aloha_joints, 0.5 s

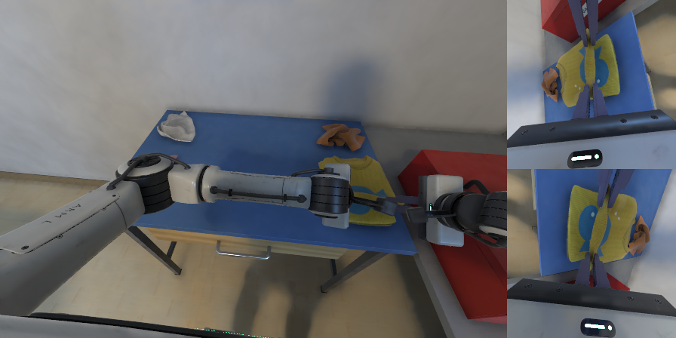R joints 98 81 -121 131 -140 53 -22, 459 -337 866, 59 0 -81, 81 0 59, 7. L joints 66 -2 -88 92 29 -67 1, 469 -211 870, 52 -46 -72, -81 0 -59, 8. Torso joints 351. Base. Head 6 49. Camera 148 8 1317, 66 7 -75, 10 -99 0
[1.145, -0.043, -1.543, 1.599, 0.511, -1.172, 0.016, 0.06, 1.705, 1.421, -2.108, 2.278, -2.441, 0.926, -0.377, 0.06, 0.351, 0.000, 0.000, 0.000, 0.101, 0.850]

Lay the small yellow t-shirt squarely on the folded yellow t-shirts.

[1.130, -0.044, -1.584, 1.616, 0.480, -1.169, 0.062, 0.04, 1.659, 1.438, -2.129, 2.299, -2.523, 0.909, -0.331, 0.04, 0.350, 0.000, 0.000, 0.000, 0.099, 0.850]
